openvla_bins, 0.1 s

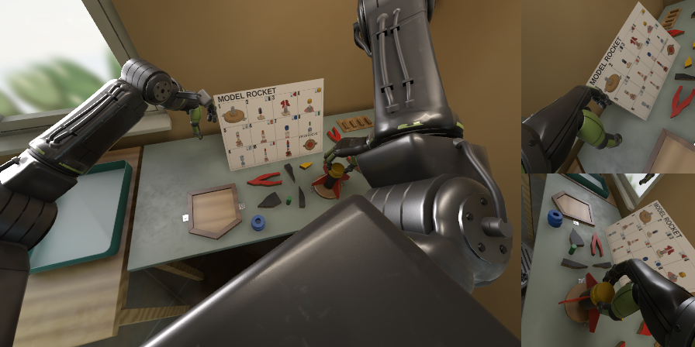R 265 -20 660, -1 56 83, -93 -32 21, 38, tips 16 19 124, 24 72 125, 7 72 125, -10 43 56, -22 42 51. L -164 -142 575, 0 56 83, -30 79 -53, 62, tips 15 -8 125, 24 -85 126, 7 -85 126, -10 -40 66, -22 -39 60. Base. Camera 675, 0 -55 -83

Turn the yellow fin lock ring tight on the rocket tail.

128 128 128 128 128 128 111 128 127 128 128 130 128 128 130 128 128 128 128 128 128 128 128 128 128 128 128 128 165 128 128 128 128 128 128 128 128 128 128 128 128 128 128 128 128 128 128
